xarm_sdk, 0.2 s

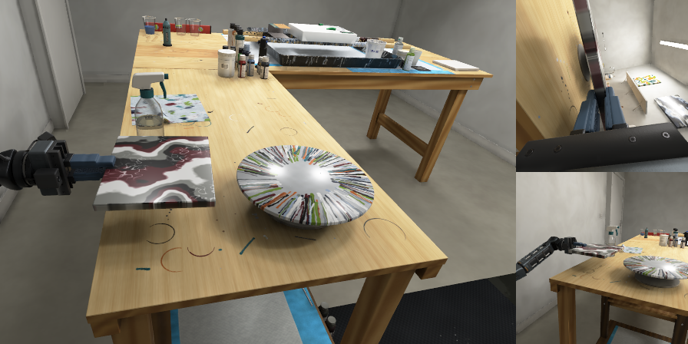R 690 -148 954, -8 -100 1, 0 1 100, 14. Camera 96 -259 1315, 80 -26 -53, -25 -96 9
arm.set_servo_cartesian([690.3, -148.1, 954.3, 89.4, -0.1, -4.3])
arm.set_gripper_position(128)

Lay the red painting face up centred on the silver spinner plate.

arm.set_servo_cartesian([690.1, -158.6, 954.7, 88.7, -0.1, -4.9])
arm.set_gripper_position(0)
